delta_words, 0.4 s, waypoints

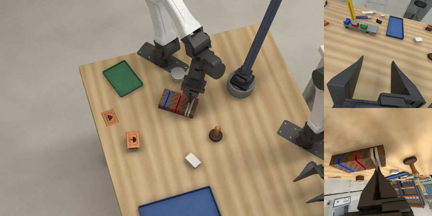R 176 1645 947, -17 81 -56, 95 -1 -31, 1. L 509 1568 590, -76 54 -36, -40 5 92, 75. Camera 1696, 4 87 49, 100 -4 0

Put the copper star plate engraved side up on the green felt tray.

R left 1 up 5 away 3 tipaway 1 close 1
